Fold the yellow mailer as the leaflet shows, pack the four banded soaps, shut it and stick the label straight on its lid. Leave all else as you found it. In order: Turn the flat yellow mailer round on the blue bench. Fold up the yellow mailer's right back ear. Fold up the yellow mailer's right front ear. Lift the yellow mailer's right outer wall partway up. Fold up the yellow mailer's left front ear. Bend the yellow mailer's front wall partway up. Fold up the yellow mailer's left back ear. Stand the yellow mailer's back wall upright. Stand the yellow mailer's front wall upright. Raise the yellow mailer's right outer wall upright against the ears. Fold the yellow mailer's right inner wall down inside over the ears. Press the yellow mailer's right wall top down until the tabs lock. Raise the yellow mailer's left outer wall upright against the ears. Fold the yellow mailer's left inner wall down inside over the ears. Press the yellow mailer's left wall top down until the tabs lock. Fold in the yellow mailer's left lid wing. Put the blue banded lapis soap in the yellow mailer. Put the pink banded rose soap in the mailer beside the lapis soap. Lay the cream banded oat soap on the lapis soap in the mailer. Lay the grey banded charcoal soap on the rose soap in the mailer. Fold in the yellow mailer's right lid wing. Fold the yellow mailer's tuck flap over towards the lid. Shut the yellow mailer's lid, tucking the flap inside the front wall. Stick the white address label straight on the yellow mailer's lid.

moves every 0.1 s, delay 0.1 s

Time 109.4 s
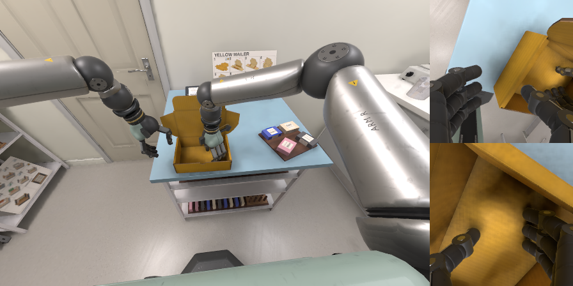C547 R501634356500600500561500421053t500463645i523535647m500534647r477534647e561531323 L451610346526596506584474547050t500535645i523467646m500467646r477467646e386526284 E494547

hold
R501501500 L500499499499499499500
R501506499m500501500 L495499499497495495500
R501510499 L490498500494491491500
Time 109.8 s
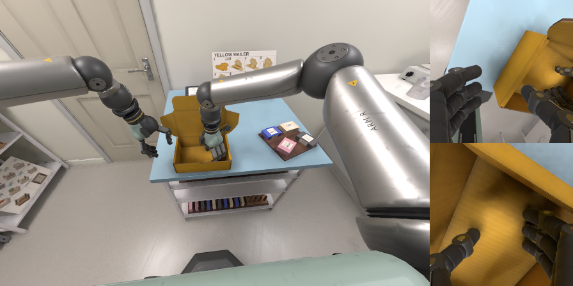C547 R501634356500600500561500421053t500463645i523535647m500534647r477534646e561531323 L451610346528596505583474548050t500535645i523467646m500467646r477467646e386526284 E494547

R501511499i500499500 L487497502493489490500
L487497503492489490500
L488498504492489489500
Rt500501501 L489498505492489489500
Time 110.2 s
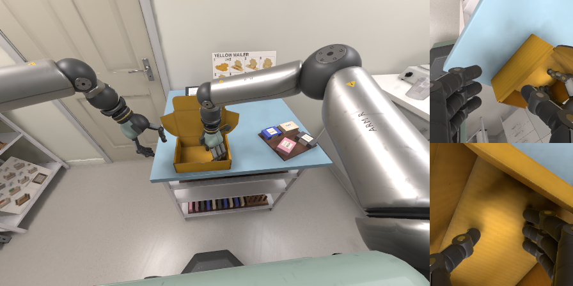C547 R501634357500600500561500421053t500464644i523535646m500535646r477535646e561532324 L445608347542591500570468564050t500535645i523467646m500467646r477467646e381531281 E494547

R501511498r500499501 L490498505492489490500
Ri500498501 L491498505492490490500
Rm500500501 L491498507491489490500
L492498509490489490500
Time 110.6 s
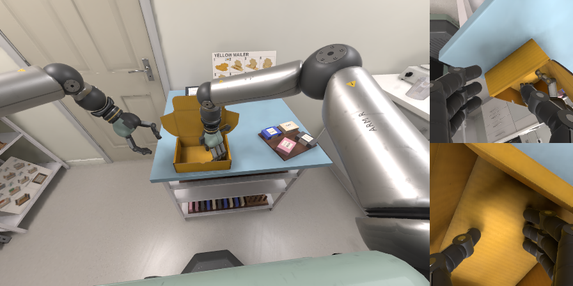C547 R501634357500600500561500421053t500464645i523535646m500535646r477535646e561532324 L441607350558582497550467580050t500535645i523467646m500467646r477467646e377537279 E494547

L493499510490489489500
Ri500497501 L494499511490490489500
L495499513489490490500
Rr500498501 L496499514489490491500
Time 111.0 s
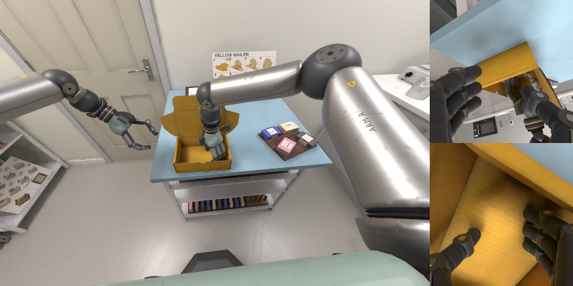C547 R501634357500600500561500421053t500464645i523535647m500535646r477535646e561532324 L438607354570572495534473590050t500535645i523467646m500467646r477467646e377541280 E494547

L497500514489491491500
L496500514489491490500
Ri500497500m500500501 L497500514489490490500
L497500514490490490500
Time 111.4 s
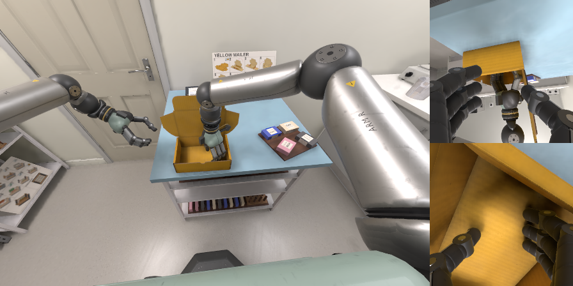C547 R501634357500600500561500421052t500464645i523535647m500535647r477535647e560532323 L436606361581558495515488598050t500535645i523467646m500467646r477467646e381547286 E494547

Ri500496500 L497500514490490490500
L496500514489491490500
L497499514489491491500
Rr500498501 L498500515490491492500
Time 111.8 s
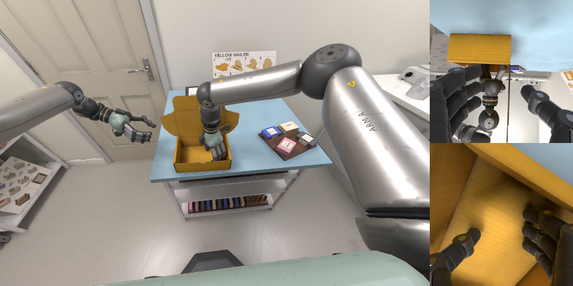C547 R501634357500600500561500421052t500464645i523535647m500534647r477535647e561532323 L434606368589545499500503600050t500535645i523467646m500467646r477467646e385552291 E494547

Rt500500501 L498500516491490492500
Rt500500501 L499501520492489492500t500502500i500498500m500498500r500498500
Rt500500501i500496500 L502503531493487494500t500503500i500497500m500497500
Rt500500499 L504503539494485496500r500498500
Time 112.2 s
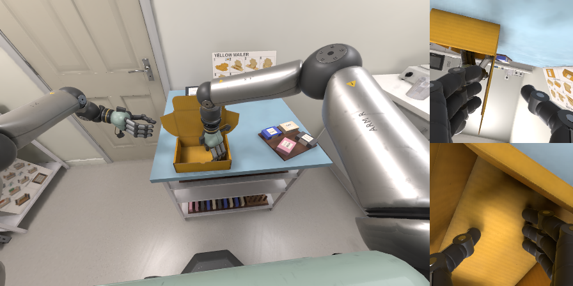C547 R501634357500600500561500421052t500464645i523534647m500534647r477535647e561532324 L434606378593535509484517597052t500535645i523466646m500466646r477466646e390559295 E494547

Rt500500499 L503502527497490499500
L501501509499496500500
hold
Rt500501501i500498500r500498500
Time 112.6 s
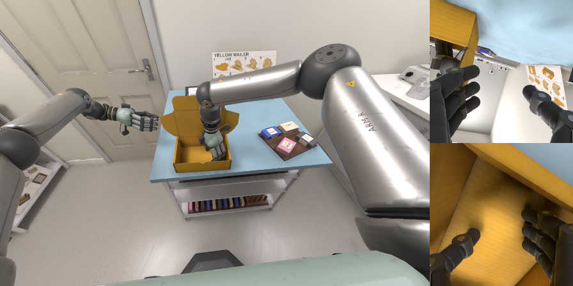C547 R501634357500600499561499421053t500463644i523533647m500534647r477534647e560532323 L434606385593534516476520595055t500537645i523464646m500465646r477465646e394561298 E494547

Rm500501500
hold
L502500500
L503500500
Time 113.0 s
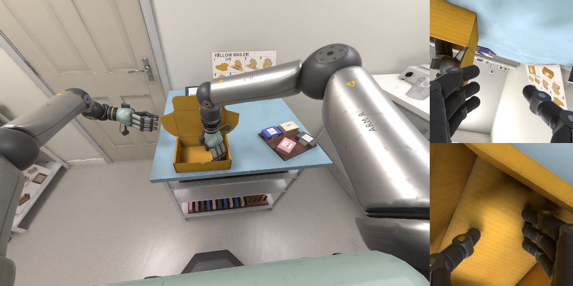C547 R501634357500600500561500421053t500464645i523534647m500534646r477535646e560532323 L434606385593534516476520595055t500537645i523464646m500465646r477465646e393561298 E494547

Ri500499500
hold
hold
R501512498 L520498499503506500500
R501513498 L537497498505511501500
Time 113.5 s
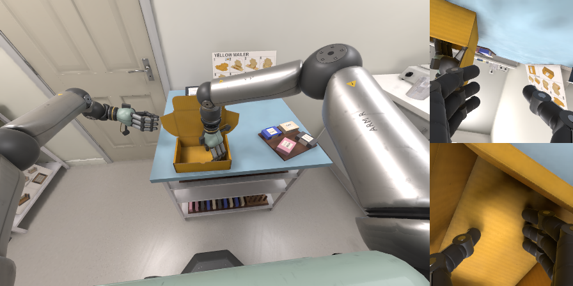C547 R501634357500600500561500421053t500464645i523534646m500535646r477535646e561532323 L435606385593534516477520595055t500537645i523464646m500465646r477465646e395561299 E494547

L539497491504511501500
R501514498m500500501r500497501 L527498483503508501500
L516499474504505500500
L512498469505503500500
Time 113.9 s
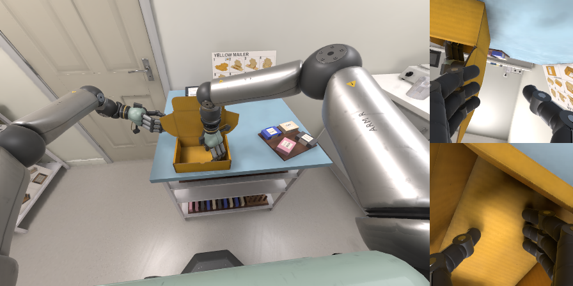C547 R501634357500600500561500421053t500464645i523534646m500535646r477535646e560532323 L449606379594534504491513599054t500537645i523464646m500465646r477465646e391562296 E494547

R501514498 L515497471507501501500
Ri500499501 L522495478508500501500t500499500i500501500m500499500r500501500
Rm500499501 L530496490503500500500t500497500m500502500
Rr500496501 L534499502498500499500t500492499i500504500m500505500r500499501
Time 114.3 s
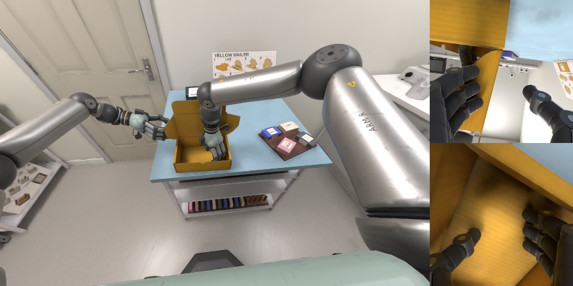C547 R501634357500600500561500421053t500464645i523534647m500535646r477535646e561532324 L457605369594535506493503600054t500537645i523465646m500465646r477472645e382570286 E494547

L528500506496500499500t500482496i500509499m500511498r500503500
Rt500500501 L517501505497500500500t500472491i500516497m500516497r500512498
L509501504498500500500t500481494i500511498m500511498r500510498
Rt500500501 L507501503t500493499i500504500m500503500r500505500
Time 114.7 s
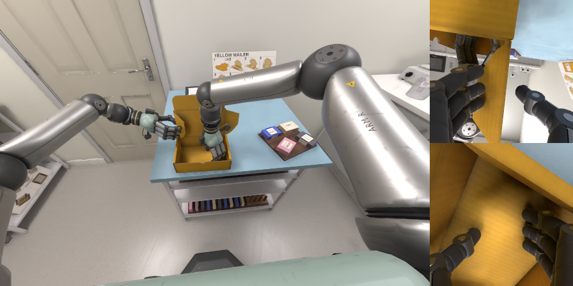C547 R501634357500600500561500421052t500464645i523534647m500535647r477535647e560532324 L466605370594534504493508599023t500518640i523475645m500477645r477475645e386571290 E494547

L507501503i500504500m500504500r500506500
L508500503498500500500t500501502r500507500
L507500502i500503500m500504500r500505500
L506500502t500499502i500502501r500503501
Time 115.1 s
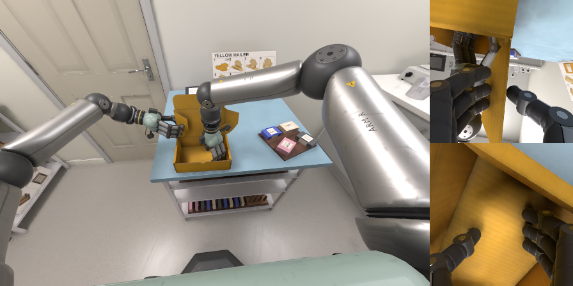C547 R501634357500600500561500421052t500464645i523534647m500535647r477535647e561532324 L468605371594534503494510599016t500516641i523480645m500482644r477481644e388571291 E494547

Rt500499500r500496500 Lt500498501i500502501m500502501r500502501
L502500501t500497500i500503500m500503500r500503500
Ri500501500 Lt500495499i500504499m500504500r500504500
L502500500t500494498i500505499m500505499r500505499
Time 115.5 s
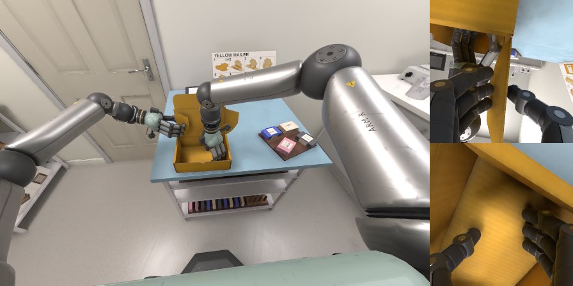C547 R501634357500600500561500421052t500464645i523534647m500534647r477535647e560532324 L469605371594534503494510599012t500514642i523482645m500484645r477483645e388571291 E494547

Ri500501500 Lt500494498r500506499
L501499500t500493498i500504499m500505499r500506499
Lt500493498i500504499r500506499
Rr500496501 L501499499t500492498m500505499r500506499
